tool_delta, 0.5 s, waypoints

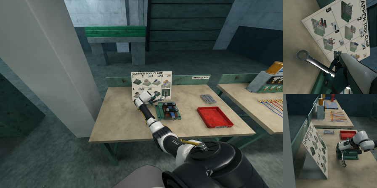R 105 639 624, 46 89 2, -1 -1 100, 6, tips 17 31 107, 18 60 108, 6 45 63, -10 42 57, -22 42 52. Base. Camera 1568, 0 65 76, 100 0 0

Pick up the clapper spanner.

R513498525499499504494t500503497i501495498m500500500r500500501l500500500 B500501500
